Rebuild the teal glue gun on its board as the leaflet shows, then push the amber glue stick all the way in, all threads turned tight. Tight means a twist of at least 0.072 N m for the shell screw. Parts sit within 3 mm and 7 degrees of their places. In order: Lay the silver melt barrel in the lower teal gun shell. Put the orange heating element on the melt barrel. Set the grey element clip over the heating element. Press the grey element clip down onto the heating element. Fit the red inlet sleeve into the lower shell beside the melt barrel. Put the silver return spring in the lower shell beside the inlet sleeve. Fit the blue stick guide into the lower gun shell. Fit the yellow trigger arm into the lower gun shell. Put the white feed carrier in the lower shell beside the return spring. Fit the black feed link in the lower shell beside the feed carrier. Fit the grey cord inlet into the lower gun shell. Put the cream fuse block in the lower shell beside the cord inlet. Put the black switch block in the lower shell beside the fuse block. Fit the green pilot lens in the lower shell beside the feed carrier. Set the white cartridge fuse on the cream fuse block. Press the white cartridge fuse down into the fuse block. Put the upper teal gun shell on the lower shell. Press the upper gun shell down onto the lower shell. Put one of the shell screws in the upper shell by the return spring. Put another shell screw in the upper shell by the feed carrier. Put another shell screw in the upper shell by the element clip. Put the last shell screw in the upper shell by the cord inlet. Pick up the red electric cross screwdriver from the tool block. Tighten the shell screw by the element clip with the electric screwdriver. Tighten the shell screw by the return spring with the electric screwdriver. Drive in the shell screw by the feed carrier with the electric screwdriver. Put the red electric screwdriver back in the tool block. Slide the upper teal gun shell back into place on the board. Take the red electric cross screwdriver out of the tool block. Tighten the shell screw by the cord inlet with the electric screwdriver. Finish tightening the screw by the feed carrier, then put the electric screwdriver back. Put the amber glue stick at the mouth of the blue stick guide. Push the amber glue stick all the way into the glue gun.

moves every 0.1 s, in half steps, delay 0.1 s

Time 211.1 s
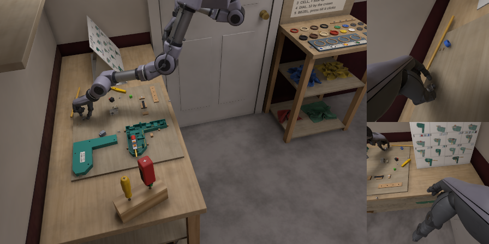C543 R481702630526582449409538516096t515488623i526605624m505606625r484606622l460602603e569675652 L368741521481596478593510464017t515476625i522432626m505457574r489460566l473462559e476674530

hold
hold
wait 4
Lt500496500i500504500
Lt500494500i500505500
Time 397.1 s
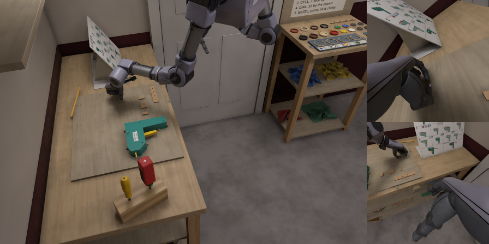C543 R513702597511582444417538541096t515488623i526605624m505606625r484606622l460602603e603675593 L406745561500600500554500416008t515470608i522437609m505456574r489460566l473463559e492679514

L500506500
hold
Lt501501500
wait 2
L500502500
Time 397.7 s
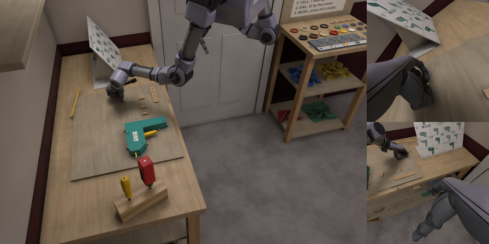C543 R513702597511582444417538541096t515488623i526605624m505606625r484606622l460602603e603675593 L406747561500600500554500416009t516470608i522437609m505456574r489460566l473463559e491679515

hold
L500502500i500500501
Lt499500501
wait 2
Lt500497500i500503500
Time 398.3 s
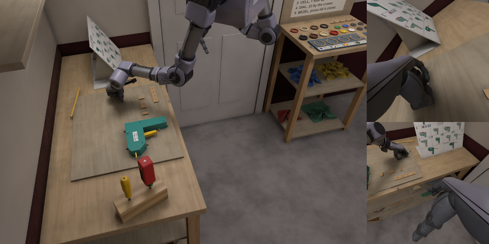C543 R513702597511582444417538541096t515488623i526605624m505606625r484606622l460602603e603675593 L406747561500600500554500416008t516470608i522437610m505456574r489460566l473463559e491679515

Lt500495500i500505500
hold
Li500505500
Lt500498500i500505500
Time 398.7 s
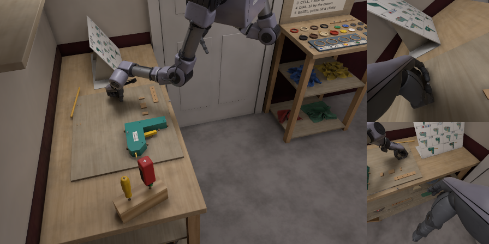C543 R513702597511582444417538541096t515488623i526605624m505606625r484606622l460602603e603675593 L406747561500600500554500416002t516466608i522442609m505456574r489460566l473463559e491679515

Lt500498500i500505500
Lt500500501i500502500
Lt500499499i500501499r500500499
Lm500500497r500500498l500500498
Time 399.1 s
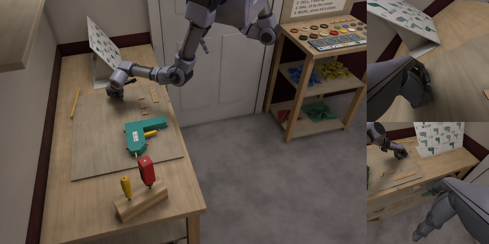C543 R513702597511582444417538541096t515488623i526605624m505606625r484606622l460602603e603675593 L406747561500600500554500416000t516465608i522445610m505456574r489460566l473463559e491679515

Lt500498499i500503499r500500497
Lm500500497r500500497l500500497
Lm500500497r500499498
hold
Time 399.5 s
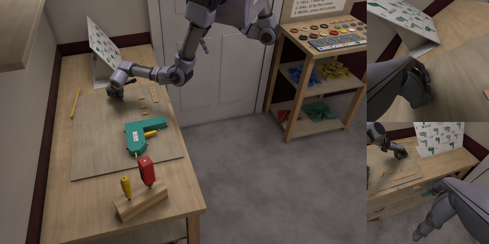C543 R513702597510582444417538541096t515488623i526605624m505606625r484606622l460602603e603675593 L406747561500600500554500416000t515465608i521446609m505456570r489460562l473463556e491679515

L500498500r500499499l500499499
L501494498
L501488498
L500484500
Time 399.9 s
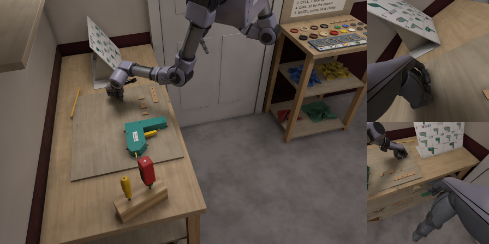C543 R513702597511582444417538541096t515488623i526605624m505606625r484606622l460602603e603675593 L406746561500600500554500416000t515465608i521446609m505456569r488459561l473462555e491679515

L499482502
L500480500
L500486500
Lt501497499i500502499r500500499
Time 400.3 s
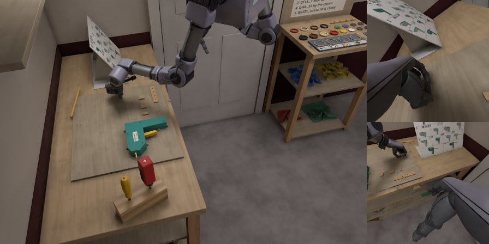C543 R513702597511582444417538541096t515488623i526605624m505606625r484606622l460602603e603675594 L406742561499600500554500416000t515465608i521446609m505456568r488459561l473462555e492679514

hold
hold
L493502497501508498500
L487506494500516500500
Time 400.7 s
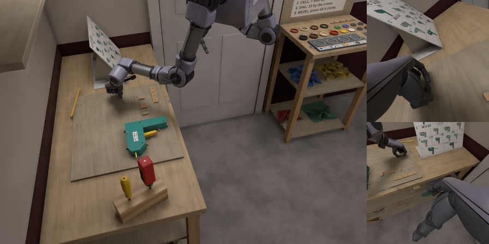C543 R513702597511582444417538541096t515488623i526605624m505606625r484606622l460602603e603675594 L406742561500600500554500416000t515464608i521446610m505456568r488459560l473462555e492679514

L487504494500514500500
hold
hold
hold
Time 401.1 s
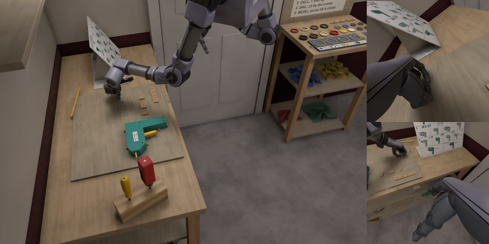C543 R513702597511582444417538541096t515488623i526605624m505606625r484606622l460602603e603675593 L404743560500600500547500412000t515464608i521446610m505456568r488459560l473462555e488678513

L500510500
L500518500
L500518500
L499512502499500502500
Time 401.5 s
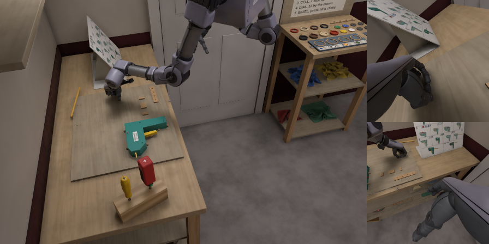C543 R513702597511582444417538541096t515488623i526605624m505606625r484606622l460602603e603675593 L404745560500600500547500412000t515464608i521446610m505456568r488459560l473462555e488678514

L500506500
L500502500
hold
hold
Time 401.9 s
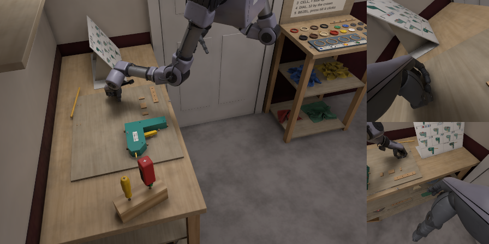C543 R513702597511582444417538541096t515488623i526605624m505606625r484606622l460602603e603675593 L404747560500600500547500412000t515464608i521446610m505456568r488459560l473462555e488678514

Lt501499500
Lt500499500i500501500
Lt500501500i500499500
hold
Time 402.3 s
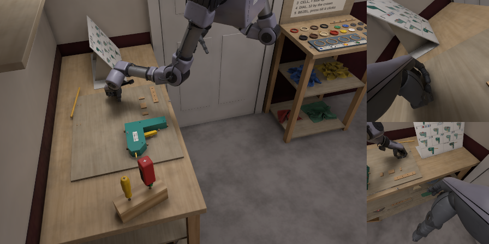C543 R513702597511582444417538541096t515488623i526605624m505606625r484606622l460602603e603675593 L404747560500600500547500412000t516465608i521446610m505456568r488459560l473462555e488678514

Lt500501500i500499500
Lt500501500i500499500
Lt500503500i500497500
Lt500506500i501492500m500500502r500500502l500500501
